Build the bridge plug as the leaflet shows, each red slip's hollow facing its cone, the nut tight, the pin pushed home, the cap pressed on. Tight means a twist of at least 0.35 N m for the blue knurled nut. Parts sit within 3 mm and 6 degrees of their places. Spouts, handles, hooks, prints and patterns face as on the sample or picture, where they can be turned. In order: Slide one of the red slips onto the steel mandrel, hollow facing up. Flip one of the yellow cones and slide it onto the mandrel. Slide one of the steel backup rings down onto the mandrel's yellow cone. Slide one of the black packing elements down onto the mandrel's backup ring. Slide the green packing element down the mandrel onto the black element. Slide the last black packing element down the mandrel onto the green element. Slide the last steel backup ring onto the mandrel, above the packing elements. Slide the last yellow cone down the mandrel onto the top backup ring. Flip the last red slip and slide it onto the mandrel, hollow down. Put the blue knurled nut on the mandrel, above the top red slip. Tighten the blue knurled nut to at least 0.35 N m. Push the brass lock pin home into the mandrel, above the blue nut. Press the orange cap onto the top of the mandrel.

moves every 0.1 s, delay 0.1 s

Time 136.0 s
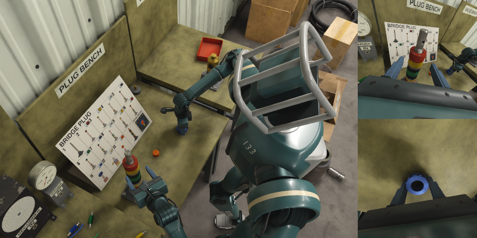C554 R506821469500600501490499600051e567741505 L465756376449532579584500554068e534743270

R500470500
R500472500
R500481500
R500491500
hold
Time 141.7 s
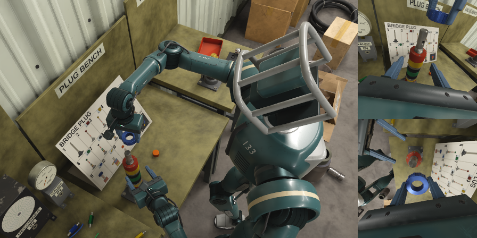C554 R461732399500600500403500524051e496695463 L465756376449532579584500554068e534743270

hold
hold
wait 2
R499500495
R498501489
R497502481e495497483
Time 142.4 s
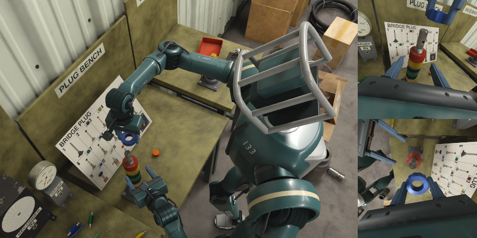C554 R461733396500600500403500524051e495695461 L465756376449532579584500554068e534743270

R496503476e495497480
R497508479e495499481
R498515486e497506489
R499521494
R500524498
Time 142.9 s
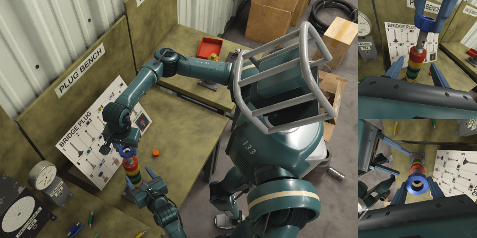C554 R459739388500600500403500524051e493696454 L465756376449532579584500554068e534743270

R501525500
R500523501
R500518501
R500513500
R501510500
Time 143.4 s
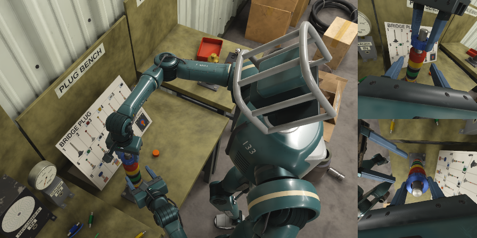C554 R459750388500600500403500524051e493702454 L465756376449532579584500554068e534743270

R500508500
R500504500
hold
hold
R500501500500521501500
R500501500500542501500
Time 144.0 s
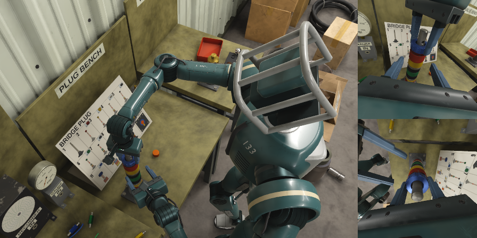C554 R459751388500600500403500526051e493703455 L465756376449532579584500554068e534743270

R500501500500552501500
R500501500500553501500
R500501500500553501500
R500501500500554502500
R500501500500554502500
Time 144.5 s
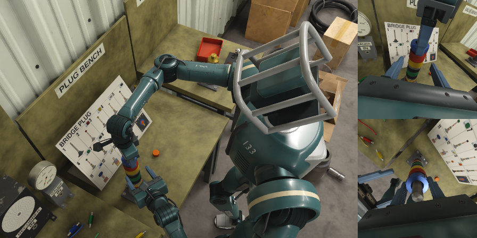C554 R459752388501600499463501593051e493704455 L465756376449532579584500554068e534743270

R500501500501553501500
R500501500501553501500
R500501500501553501500
R500501500501553501500
R500501501501554500500
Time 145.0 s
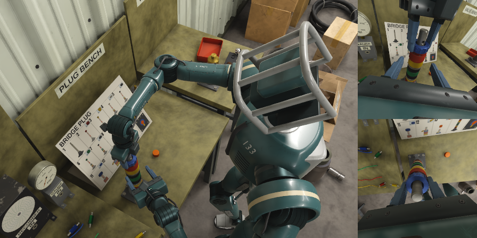C554 R459752388500600499555501584051e493704455 L465756376449532579584500554068e534743270

R500501501500554500500
R500501501500553500500
R500501501500553501500
R500501501500550501500
R500501501500532501500
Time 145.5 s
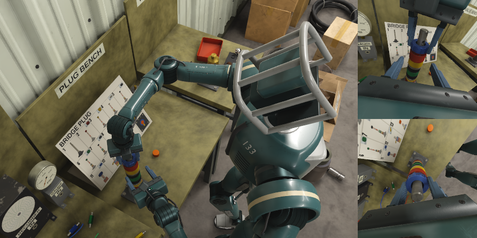C554 R459752388500600500600500503051e493705454 L465756376449532579584500554068e534743270

hold
R500501501501502501500
hold
hold
R500501501500500500510
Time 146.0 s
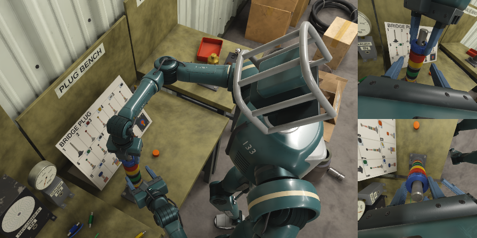C554 R459752388500600500599500484051e493705454 L465756376449532579584500554068e534743270

R500500501500496500509
R500500501501477500500
R500500500501456501500
R500500499500444500500
R500500500500443499500
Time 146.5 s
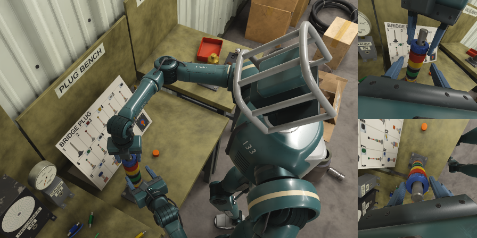C554 R459752388500600500597500525060e493705454 L465756376449532579584500554068e534743270

R499499500500443499500
R500500500500443500500
R500500499500442500500
R500500500500442499500
R500499500500443499500
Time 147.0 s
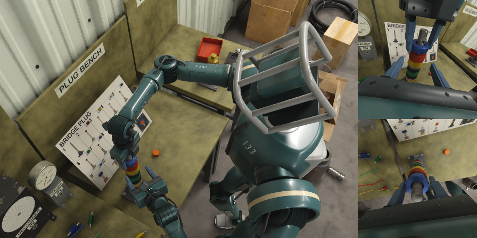C554 R459752388500600500527500596060e493704454 L465756376449532579584500554068e534743270

R500500500500443500500
R500500500500443500500
R500500500500442499500
R500500500500442499500
R500500500500443499500
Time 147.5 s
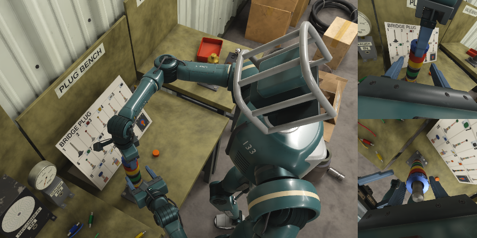C554 R459752388500600500431500573060e493704455 L465756376449532579584500554068e534743270

R500500500500443500500
R500500500500443500500
R500500501500443499500
R500500501500442499500
R500500500500442499500
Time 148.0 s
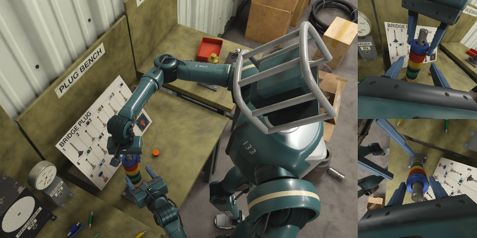C554 R459752388500600500402500479060e493703455 L465756376449532579584500554068e534743270

R500500500500442500500
R500500500500443500500
R500500500500443499500
R500500500500443499500
R500500500500443500500
